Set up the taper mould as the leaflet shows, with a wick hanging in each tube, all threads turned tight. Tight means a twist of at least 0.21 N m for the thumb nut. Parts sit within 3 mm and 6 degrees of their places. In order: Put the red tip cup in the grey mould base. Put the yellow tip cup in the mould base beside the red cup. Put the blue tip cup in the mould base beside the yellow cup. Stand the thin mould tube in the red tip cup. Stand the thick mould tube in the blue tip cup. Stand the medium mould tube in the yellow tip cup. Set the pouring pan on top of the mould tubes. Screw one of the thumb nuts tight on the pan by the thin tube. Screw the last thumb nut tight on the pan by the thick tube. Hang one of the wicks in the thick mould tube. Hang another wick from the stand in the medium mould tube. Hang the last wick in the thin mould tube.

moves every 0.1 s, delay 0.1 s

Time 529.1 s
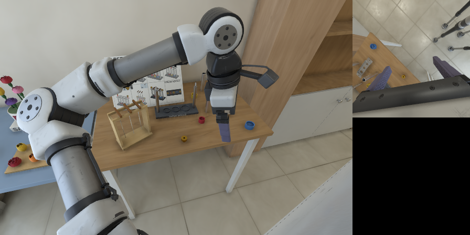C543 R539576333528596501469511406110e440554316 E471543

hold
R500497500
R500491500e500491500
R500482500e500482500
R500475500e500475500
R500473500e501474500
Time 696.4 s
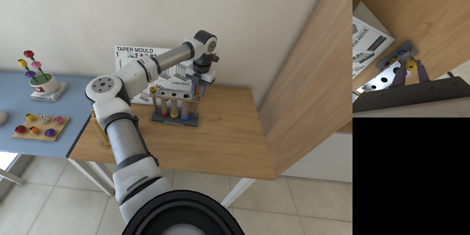C550 R527623392500600500578500437027e461570331 E506550

R500500500500560499500
R499500500500560499500
R499500500500560499500
R499500500500560499500
R499500500500560499500
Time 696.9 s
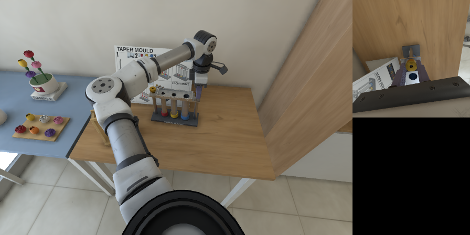C550 R527623392500600500484500401027e460571331 E506550

R499500500500561499500
R499500500500561499500
R499500500501560499500e499506500
R500500500501548500500
R500500499500527500500
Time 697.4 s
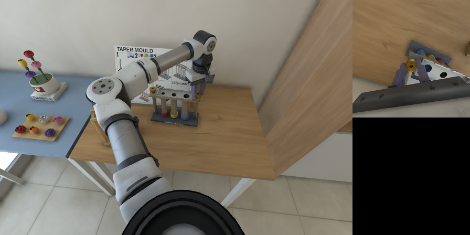C550 R527624392500600499407500464029e460573331 E506550

hold
R499500500500502500500
R499500500500501500490
hold
R500500500500501500511
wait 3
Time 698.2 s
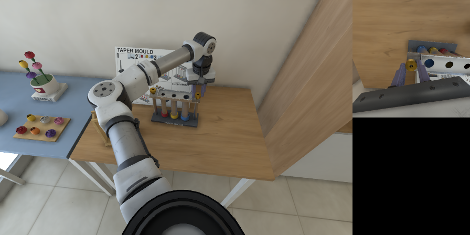C550 R527625392500600499401500486029e461574331 E506550

hold
R500500500500500500500
hold
hold
R499491500
R498483499500498500500
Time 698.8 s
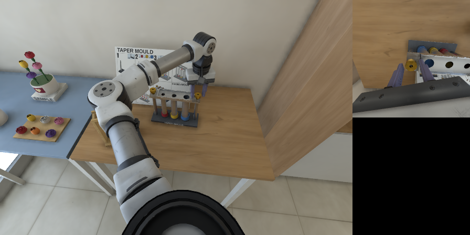C550 R527625392500600499401500487040e461574331 E506550

R495481498499493500500
R492486497498488500484
R489491497498484500500
R488493496498481499500
R487494495498480499500
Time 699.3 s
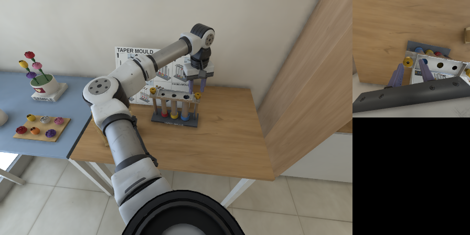C550 R524618391500600498404500472040e459570330 E506550

R486495495497480499500
R485496495497480499500
R484496495497480499500
R483496494498480498500
R483496494498480498500
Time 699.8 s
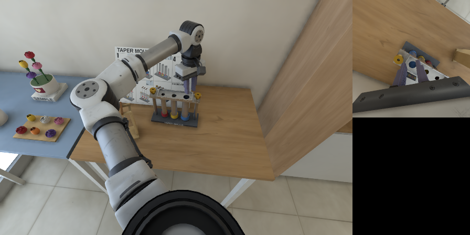C550 R516615388504600494422500438024e452570325 E506550

R483497495498480498500
R484498495498480498500
R484498495498480498500
R484498495498480498500
R484498496498480498500
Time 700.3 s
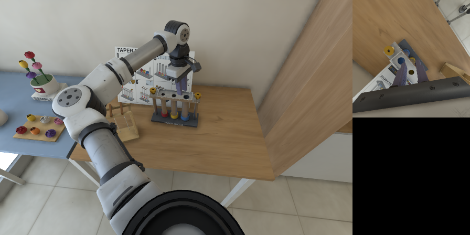C550 R508614385510599494445500416024e446570320 E506550

R485499496499480498500
R485499496499480498500
R485499495499480497500
R485499496499480497500e486506485
R485500496500480497500e487507486
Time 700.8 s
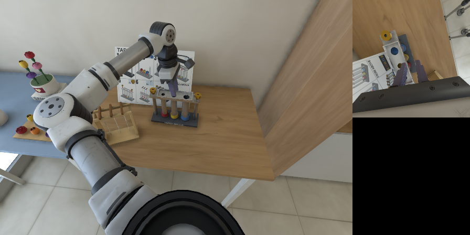C550 R500613383517599497481500402024e437571312 E506550

R485500496500480498500
R485499496500480498500
R485499497500480497500
R484499497500480497500
R484500497500480497500
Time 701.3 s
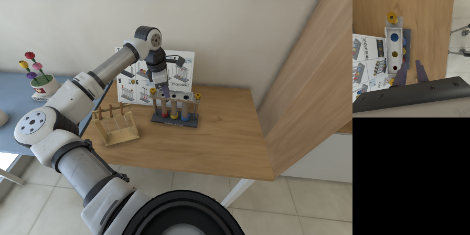C550 R492613381521598504516500401024e431574304 E506550

R484500496500480498500
R484499496501480498500
R484499497501480498500
R483499497501480497500
R483499497501479497500
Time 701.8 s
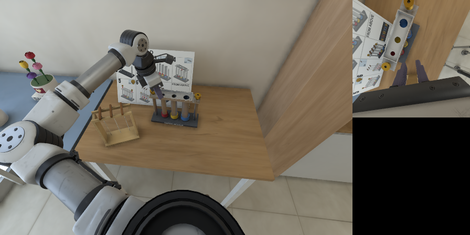C550 R485613379522597512547500411024e426574296 E506550

R483499496502479498500
R483499496502480499500
R482499496502480499500
R483499497502480498500
R482499497502480498500
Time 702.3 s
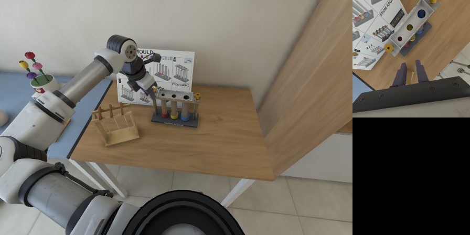C550 R476612378520595522575500434024e422574287 E506550

R482499497502480498500
R482499496502480499500
R483499496502480499500
R482498496502480499500
R482499496502480499500
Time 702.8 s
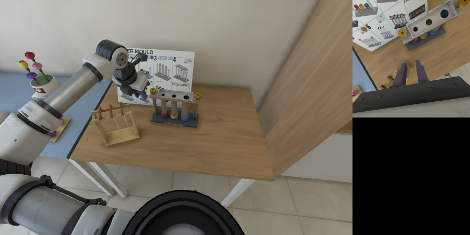C550 R466612376512594533594500467024e418574277 E506550

R482499496503480500500
R482499496503480500500
R482498496503480500500
R481499496502480500500e498499491
R480499496502480500500
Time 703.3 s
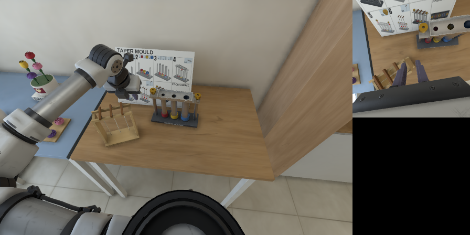C550 R458611374501592539600500498024e417572271 E506550

R479499495502481500500
R476498493502484501500
R476499493501488501500
R483500495501493501500
R493500498
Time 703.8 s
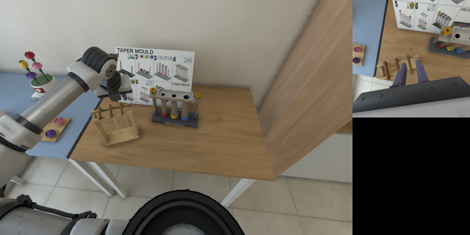C550 R446610371488591541596500529024e416571265 E506550

hold
hold
hold
R501509501
R503518501499500499500
R503525500
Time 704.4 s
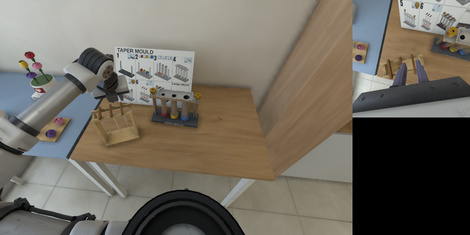C550 R445611370487590541595500530024e416571265 E506550

R502525500
R501522500
R500517500
R499509500
hold
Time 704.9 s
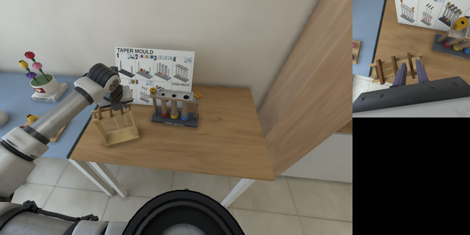C550 R446622371488591540595500530024e416577265 E506550

R500500500
hold
hold
R500500500500499500483
hold
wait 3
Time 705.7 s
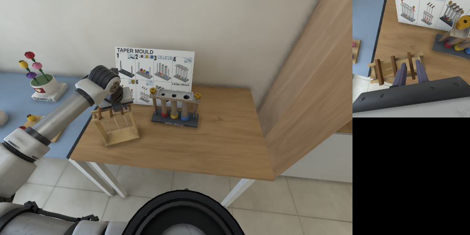C550 R446623371487591540595500531024e416577265 E506550

hold
hold
hold
R500500500500500500497
hold
hold
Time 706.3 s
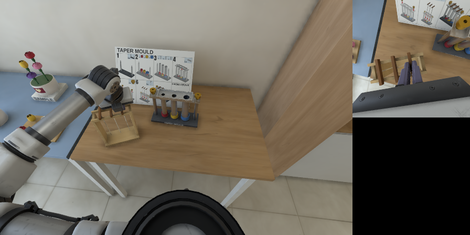C550 R446623371487591540595500531007e416577265 E506550

R500490500
R500478500
R500463500
R500453500
R500446500
R500444500
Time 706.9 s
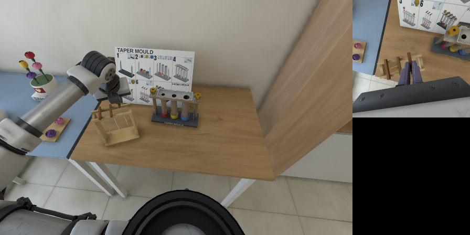C550 R446610371487591540595500531007e416570266 E506550

R500445500
R501448500500501500500
R503459501
R507470503500502500500
R521481508500505500500
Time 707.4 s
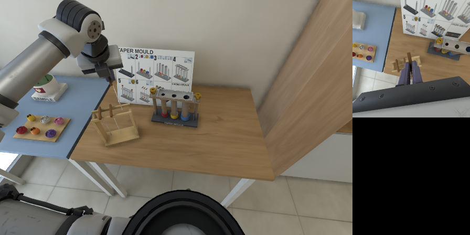C550 R447584371488591540595499530007e418557268 E506550

R536487512500508500500
R548493516500509500500
R552497518500510500500e512496535
R555500519500511500500
R555502519501511500500
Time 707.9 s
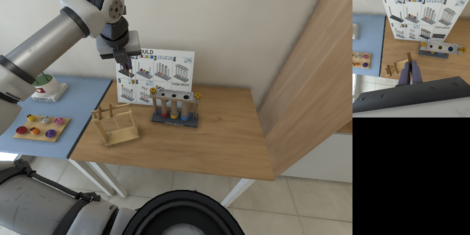C550 R464577377493591541598500518007e422552280 E506550

R555503518501511500500
R555503518500511500500
R555502518500511500500
R555502519500511500500
R553502518501511500500
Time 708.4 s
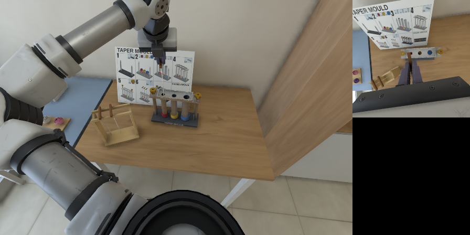C550 R492578386501591542600500499007e432550298 E506550

R549503516501510500500
R537507512500508500500
R523512508500505499500
R510524504
R503536501
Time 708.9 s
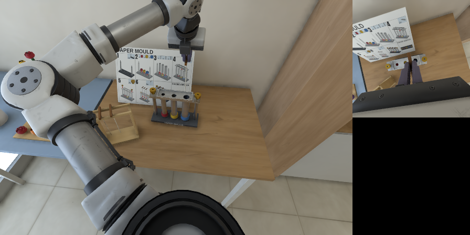C550 R513581393507591541599500483007e442550312 E506550

R500548500
R500554500e492530501
R500556500
R500555500
R500549500
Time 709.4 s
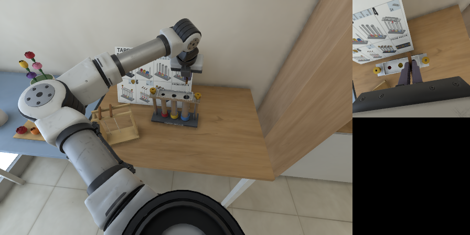C550 R514605394508591542599499483007e440562313 E506550

R500540499
R500523499
hold
hold
hold
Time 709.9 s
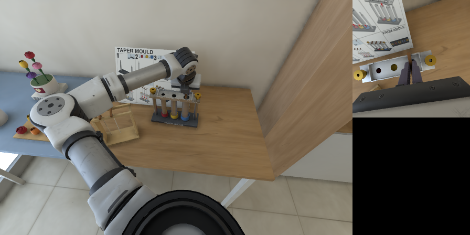C550 R514621394508591542599499483007e439570313 E506550

hold
R500505502
R499510503
R499512502
R500508501
R501505500
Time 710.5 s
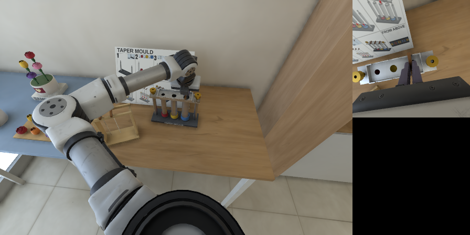C550 R514624394508591542599499483007e439572313 E506550

R502502500
R503503500
R503503500499500500500
R502503500
R499501500
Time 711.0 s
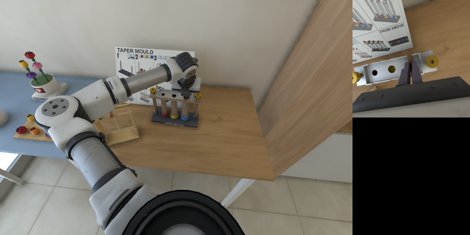C550 R515626394507591541599500483007e439572314 E506550

R498501500
R498501500
R500502500
R501503500
hold
hold
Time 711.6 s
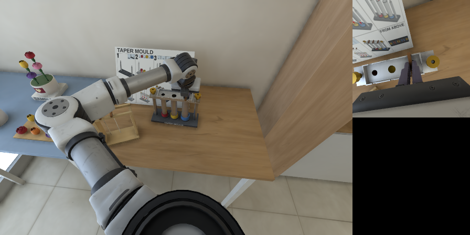C550 R515626395507591541599500483007e439573314 E506550

R501503500500500500515
hold
hold
hold
hold
hold
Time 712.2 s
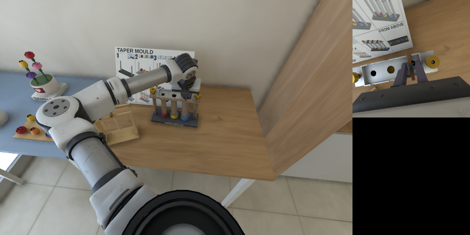C550 R515627394507591541599500483022e439573314 E506550

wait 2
R500490500
R498480499
R490474497500498500500
R479476493500495500503
R464481488500493500500
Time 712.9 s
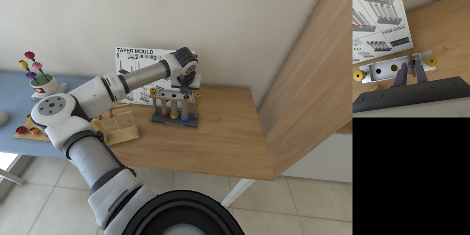C550 R513621394507591541599500484022e438570313 E506550

R453486484500492500500
R446490482500490500500
R445493481500490500500
R445496481500490500500
R444496482500490501500
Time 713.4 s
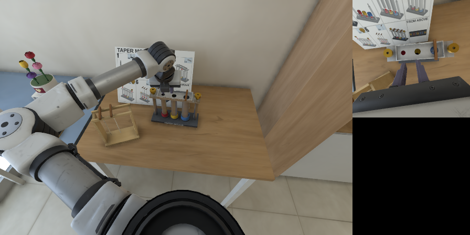C550 R491614386501591542600499499025e427566296 E506550

R444496482500490501500
R445496481500490500500
R445496481500490500500
R445495481500490500500
R445495481500490500500
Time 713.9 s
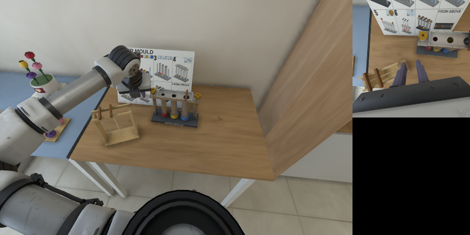C550 R463612377494590542599499516025e418566275 E506550

R446496481499490500500
R452496484499492500500
R462497487500495501500
R478498493
R492499497
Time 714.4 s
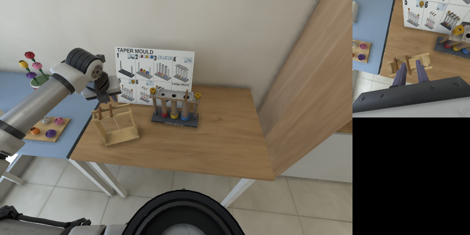C550 R438609368488591541595500530025e415566259 E506550

hold
hold
hold
R500510500
R500519501
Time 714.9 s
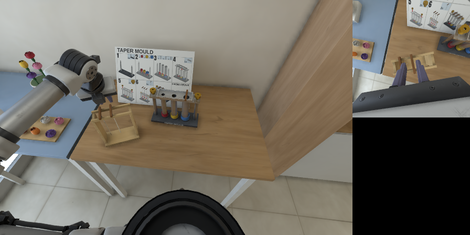C550 R436609367487590541595500530025e415566257 E506550

R500527501499500499500
R500528501
R500525500
R500519500
R500510500
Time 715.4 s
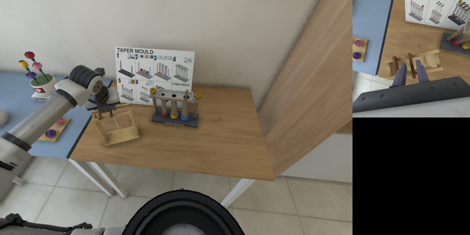C550 R436622367488591540595500530025e415572258 E506550

hold
hold
R500500499500500500482
hold
R500500500
hold
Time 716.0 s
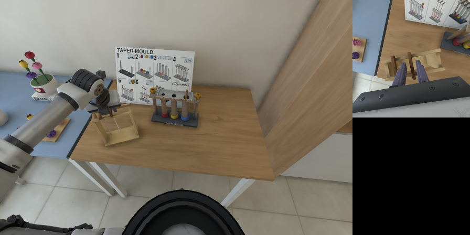C550 R436623367488591540595500530025e415574257 E506550

hold
hold
hold
hold
R500500500500500500497
hold
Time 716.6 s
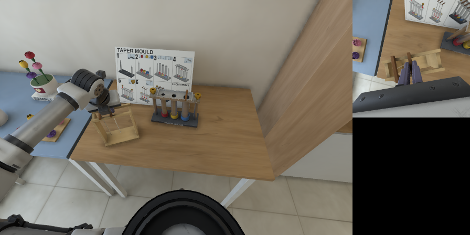C550 R436623367488591540595500530007e415574257 E506550

hold
R500489500
R500476500
R500460500
R500449500
R500442500
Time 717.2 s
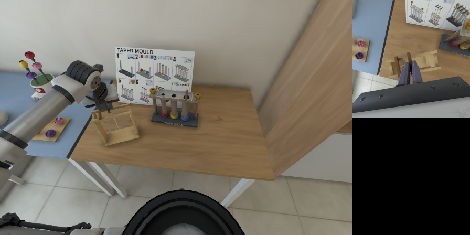C550 R436615367488591540595499530007e415569258 E506550

R500441500
R500444500e505475506
R501449501e505479506
R506462503500502500500
R515473507500504500500
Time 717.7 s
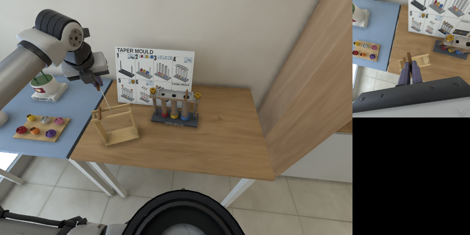C550 R436586367488591540595499531007e417556260 E506550

R530484513500507500500
R543490520500509500500
R553496524500511500500
R555498526501511500500
R556501526501511500500
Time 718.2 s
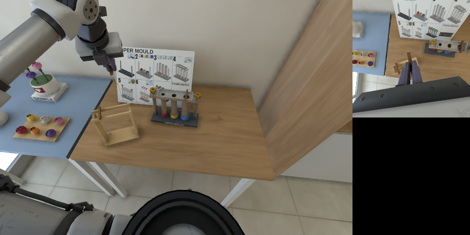C550 R452577375493591541598500518007e420550271 E506550

R556502525500512500500
R556503525500512500500
R556502525500512500500
R556502525501511500500
R554501524501511500500
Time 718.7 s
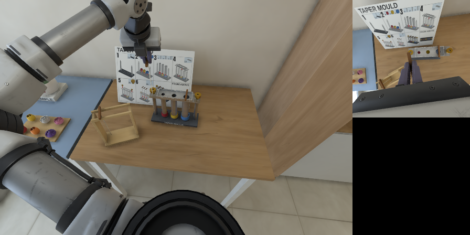C550 R480578388501591542600500498007e429547291 E506550

R544505520500509500500
R533509515500508500500
R518520508
R506532503
R500546500
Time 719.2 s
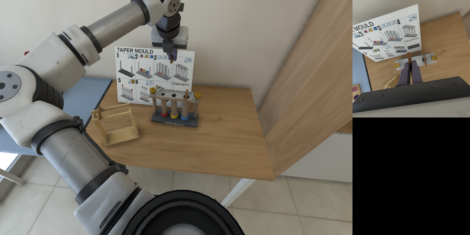C550 R500582397507591542599500483007e437548306 E506550

R499555500
R500560500e492531501
R500559500e493532501
R501552499
R500542499
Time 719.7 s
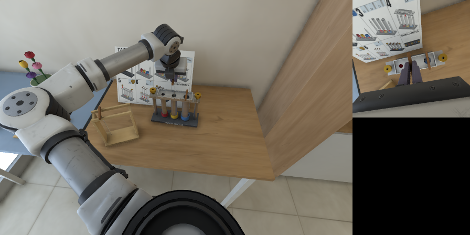C550 R500609397507591542599500483007e434562306 E506550

R500525500
hold
hold
hold
hold
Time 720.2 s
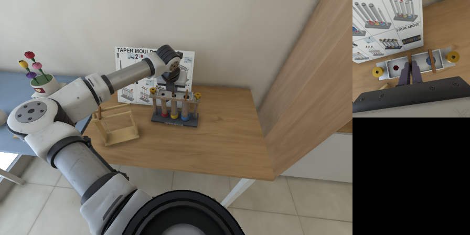C550 R500621397507591542599500483007e433567307 E506550

hold
R499506500
R498512500499500499500
R498513500
R499508500
R501504500
